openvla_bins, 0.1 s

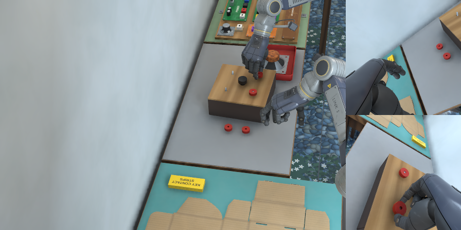R 304 -148 1881, 10 73 67, -53 61 -59, 11, tips 14 28 124, 15 64 125, 7 44 70, -9 40 62, -21 40 56. L 327 18 1561, 10 73 67, 98 4 -20, 84, tips 15 3 125, 24 -96 125, 7 -96 125, -10 -40 66, -21 -39 59. Base. Camera 1288, -10 -73 -67

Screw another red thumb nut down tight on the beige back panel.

128 129 128 131 149 149 0 128 128 128 128 128 128 128 128 128 128 128 128 128 128 128 128 128 128 128 128 128 223 128 128 128 128 128 128 128 128 128 128 128 128 128 128 128 128 128 128
